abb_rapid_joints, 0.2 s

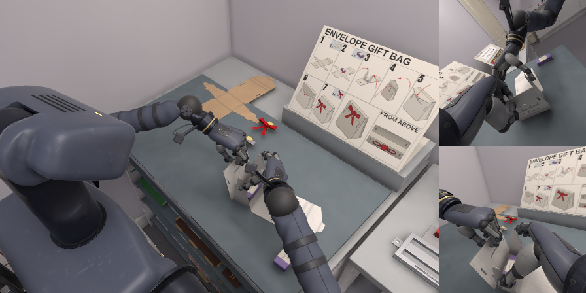R joints 36 32 -51 119 33 -51 72, 495 31 920, 0 72 -70, 98 13 14, 96, tips 15 -15 121, 21 110 122, 4 110 123, -12 110 120, -28 108 100. L joints 47 47 -50 109 91 -56 -33, 490 83 915, 8 -29 -95, -23 93 -30, 0, tips 17 -37 106, 20 -50 107, 6 -45 63, -10 -43 56, -22 -41 51. Torso joints 658. Base. Camera 32 -340 1652, 47 51 -72, 68 -73 -7
T_ROB_R: MoveAbsJ [35.6,32.3,-51.0,118.8,33.4,-51.4,71.6], vmax, fine, tool0;
T_ROB_R: g_MoveTo 96.0;
T_ROB_R: Set_thumb [15.1,-15.1,120.8];
T_ROB_R: Set_index [20.7,109.9,121.6];
T_ROB_R: Set_middle [3.8,109.9,123.2];
T_ROB_R: Set_ring [-12.4,110.5,119.7];
T_ROB_R: Set_little [-28.3,107.7,100.0];
T_ROB_L: MoveAbsJ [46.6,46.8,-49.6,108.7,91.4,-55.5,-32.9], vmax, fine, tool0;
T_ROB_L: g_MoveTo 0.0;
T_ROB_L: Set_thumb [17.4,-36.8,105.7];
T_ROB_L: Set_index [19.7,-49.7,106.6];
T_ROB_L: Set_middle [6.5,-44.8,62.8];
T_ROB_L: Set_ring [-10.1,-42.8,55.8];
T_ROB_L: Set_little [-21.8,-41.4,51.2];
Set_torso [658.1];
Set_base [0.0,0.0,0.0];

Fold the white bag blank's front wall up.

T_ROB_R: MoveAbsJ [35.7,32.3,-51.0,118.7,33.6,-51.3,71.5], vmax, fine, tool0;
T_ROB_R: Set_thumb [15.0,-15.2,120.7];
T_ROB_R: Set_index [20.7,110.5,121.5];
T_ROB_R: Set_middle [3.8,109.7,123.3];
T_ROB_L: MoveAbsJ [47.2,46.1,-50.1,108.1,91.2,-56.4,-32.8], vmax, fine, tool0;
T_ROB_L: Set_thumb [18.2,-40.8,104.6];
T_ROB_L: Set_index [20.5,-45.6,104.0];
T_ROB_L: Set_middle [6.5,-44.7,62.8];
T_ROB_L: Set_ring [-10.2,-43.1,55.5];
T_ROB_L: Set_little [-21.4,-41.4,51.2];
